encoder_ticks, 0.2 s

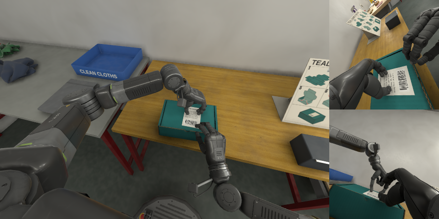R joints 37 39 -88 122 108 61 -64, 401 0 116, 75 52 -41, 47 2 88, 17, tips 15 30 124, 24 63 125, 6 63 125, -10 40 66, -21 39 59. L joints 68 31 -68 94 72 -62 -8, 506 38 94, 2 1 -100, -44 90 0, 34, tips 15 -22 125, 24 -71 125, 7 -71 125, -10 -40 66, -21 -39 60. Torso joints 269. Base. Head 19 46. Camera 96 27 575, 61 22 -76, 32 -95 -2
2467,2492,1044,3436,3279,2743,1323,17,15,30,124,24,63,125,6,63,125,-10,40,66,-21,39,59,2824,2404,1272,3122,2872,1338,1957,34,15,-22,125,24,-71,125,7,-71,125,-10,-40,66,-21,-39,60,269,0,0,2048,2262,2575

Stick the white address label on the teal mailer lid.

2447,2563,1032,3536,3264,2764,1297,18,16,30,125,24,63,125,6,64,124,-10,40,66,-21,39,59,2830,2403,1270,3122,2875,1327,1960,37,15,-22,125,25,-76,126,7,-73,126,-10,-40,66,-21,-39,60,267,0,0,2048,2262,2575
